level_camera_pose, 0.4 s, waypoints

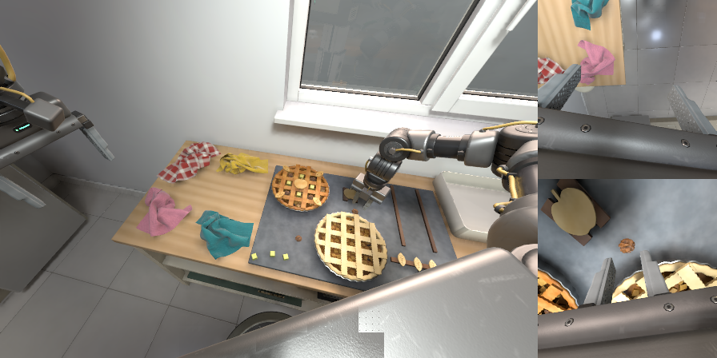R 351 654 427, 0 100 0, 74 0 -68, 33. L -337 262 229, 0 100 1, -49 0 -87, 110. Base. Head -16 50. Camera 731, 0 77 64, 100 0 0
R588664357500600500574500432033 L416566307500600501451500413110 B500500500 E500500

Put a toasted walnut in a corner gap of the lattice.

R588677357 E500499
